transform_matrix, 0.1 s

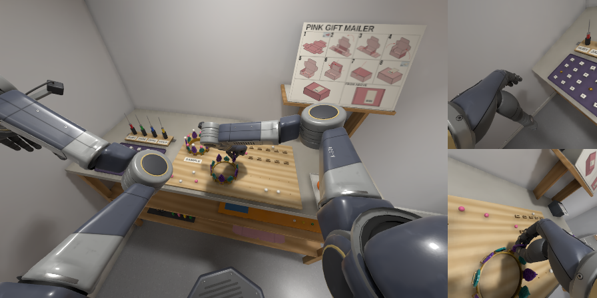R 555 -170 88, 4 -5 -100, 44 -90 6, 0, tips 15 39 124, 24 53 125, 6 53 125, -10 43 56, -22 41 51. L 535 404 279, 0 0 -100, -64 -77 0, 96, tips 15 12 123, 21 -106 124, 4 -106 125, -13 -107 122, -28 -104 102. Base. Camera 114 -19 598, 68 -16 -71, -23 -97 0
right matrix: 0.896 0.442 0.043 0.555 0.443 -0.895 -0.048 -0.170 0.017 0.062 -0.998 0.088; gripper: 0.000; thumb: 0.015 0.039 0.124; index: 0.024 0.053 0.125; middle: 0.006 0.053 0.125; ring: -0.010 0.043 0.056; little: -0.022 0.041 0.051
left matrix: 0.766 -0.643 -0.004 0.535 -0.643 -0.766 0.004 0.404 -0.006 0.000 -1.000 0.279; gripper: 0.096; thumb: 0.015 0.012 0.123; index: 0.021 -0.106 0.124; middle: 0.004 -0.106 0.125; ring: -0.013 -0.107 0.122; little: -0.028 -0.104 0.102
base: 0.000 0.000 0.000

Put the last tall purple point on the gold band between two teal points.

right matrix: 0.892 0.449 0.044 0.555 0.451 -0.892 -0.040 -0.170 0.022 0.055 -0.998 0.087; thumb: 0.017 0.054 0.118; index: 0.022 0.045 0.122; middle: 0.006 0.046 0.121; little: -0.021 0.041 0.052
left matrix: 0.766 -0.643 -0.004 0.535 -0.643 -0.766 0.005 0.404 -0.006 -0.001 -1.000 0.279
